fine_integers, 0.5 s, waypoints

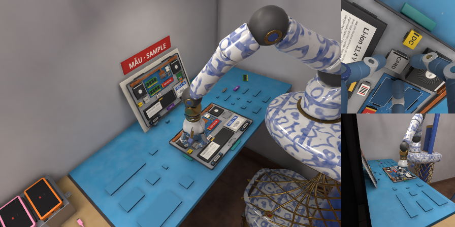R 410 318 31, 0 0 -100, 100 1 0, 37, tips 0 -26 146, 23 13 146, -23 13 146. Base. Camera 4 794 775, 56 -49 -67, -74 -67 -12
41046,31775,3075,22096,22273,-17,3717,0,-2638,14641,2314,1320,14628,-2310,1346,14641,0,0,0

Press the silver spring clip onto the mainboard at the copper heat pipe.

42000,28261,4924,22243,22246,60,2358,0,-1888,14592,1600,954,14531,-1591,924,14544,0,-34,-1
